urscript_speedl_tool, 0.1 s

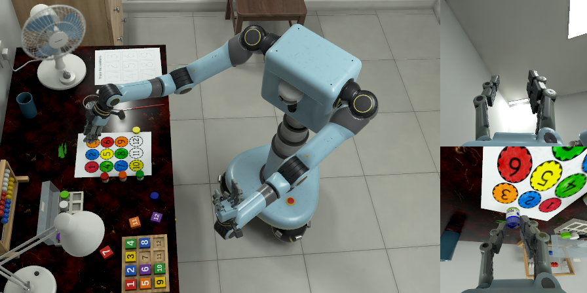R -399 1680 1150, -44 87 -23, 45 -1 -89, 25. L 124 1403 782, -7 -99 11, 90 -1 45, 52. Camera 1753, 6 83 56, 100 -7 0

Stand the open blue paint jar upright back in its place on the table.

speedl(in_tool([0.050, -0.009, 0.085, 0.00, 0.00, 0.00]), a=5) # right
rq_move(255) # right
speedl(in_tool([0.000, 0.000, 0.000, 0.00, 0.00, 0.00]), a=5) # left
rq_move(127) # left
